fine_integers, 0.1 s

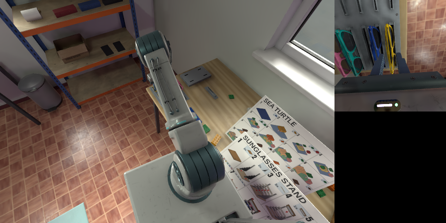R 662 -101 67, 0 0 -100, -10 99 0, 29. Base. Head -23 57. Camera -12 122 868, 50 -21 -84, -40 -92 0
66158,-10138,6727,1613,-31345,35,2894,0,0,0,-4071,9988

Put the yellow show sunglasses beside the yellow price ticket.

65901,-10270,5412,1861,-31324,35,2894,-3,-1,2,-4087,9989
